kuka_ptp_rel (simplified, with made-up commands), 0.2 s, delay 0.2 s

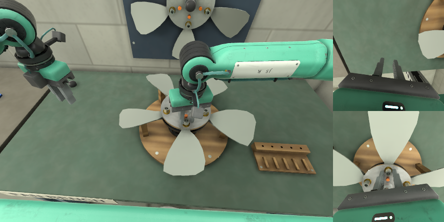R joints 97 28 -91 121 -84 89 -100, 432 -46 135, 0 0 -100, -23 97 0, 24. L joints 101 69 -84 125 -77 101 -140, 443 323 205, 0 0 -100, -29 -96 0, 26. Torso joints 609. Base. Head 3 50. Camera 132 5 533, 64 3 -77, 5 -100 0

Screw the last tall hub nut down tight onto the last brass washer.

R: PTP_REL {A1 -0.63, A2 0.01, A3 0.30, A4 -0.01, A5 -0.45, A6 0.27, A7 -18.84}
R: GRIP(0.0)
L: PTP_REL {A1 -0.15, A2 0.04, A3 -0.09, A4 0.07, A5 -0.17, A6 -0.15, A7 -0.01}
SET_torso({t1 1.5})
